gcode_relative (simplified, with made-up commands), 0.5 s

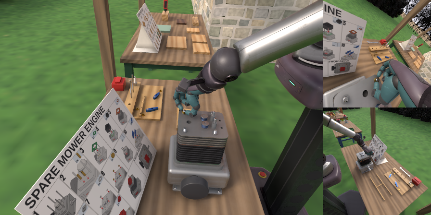R 477 140 213, -2 1 -100, 60 -80 -2, 7, tips 17 32 106, 18 62 108, 6 44 69, -10 41 61, -22 40 55. Base. Camera 527 687 628, 4 -81 -59, -100 -6 3

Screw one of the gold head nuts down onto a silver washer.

G91 G1 X0.5 Y-0.4 Z0.2 A0.4 B-0.1 C17.0 S6.5
M100 (thumb) 1.2 0.3 -0.2
M100 (middle) 0.0 -1.0 2.8
M100 (ring) 0.1 -0.3 2.4
M100 (little) -0.4 -1.2 3.5
